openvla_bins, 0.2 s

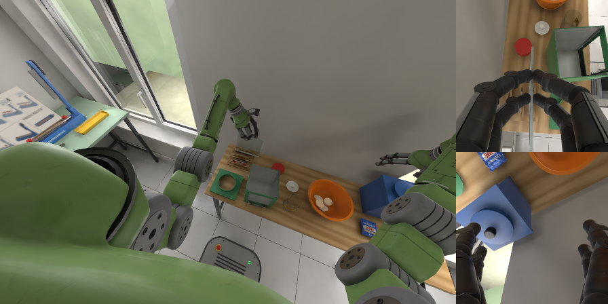R 701 84 614, 16 45 88, -64 -62 44, 126, tips 18 -74 147, 18 74 147, -18 74 147, -18 -74 147. L 118 -78 734, 51 62 60, -34 78 -52, 0, tips 18 7 146, 18 -6 146, -18 -8 146, -18 8 146. Base. Head 22 55. Camera 865, -1 -57 -82

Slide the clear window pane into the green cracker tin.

125 130 122 129 128 128 255 128 128 128 128 128 128 128 128 128 128 128 128 125 130 122 129 129 127 0 128 128 128 128 128 128 128 128 128 128 128 128 107 129 128 128 128
